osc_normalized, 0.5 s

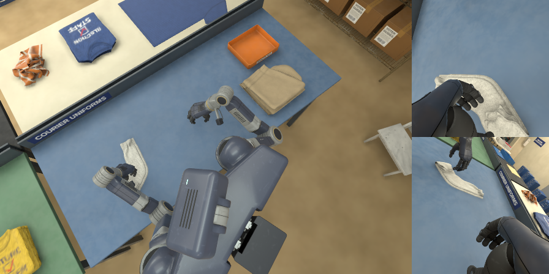R 332 -346 973, 0 0 -100, 79 61 0, 44, tips 15 17 124, 21 76 125, 4 76 125, -13 77 122, -28 79 109. L 472 86 883, -6 37 -93, -20 91 37, 54, tips 15 -13 124, 21 -81 125, 4 -81 126, -13 -82 121, -28 -84 110. Base. Camera 44 10 2016, 19 -27 -94, -83 -55 -1

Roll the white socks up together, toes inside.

[0.000, 0.000, 0.000, 0.000, 0.000, 0.000, 0.08, 0.000, 0.000, 0.000, 0.000, 0.000, 0.000, 0.000, 0.000, 0.000, 0.000, 0.000, 0.000, 0.000, 0.000, 0.000, -0.031, 0.121, -0.037, -0.442, -0.097, 0.006, -0.49, -0.001, 0.024, 0.000, 0.000, -0.027, 0.001, 0.000, -0.026, 0.000, 0.000, -0.027, 0.000, 0.006, -0.019, -0.007, 0.000, 0.000, 0.000]
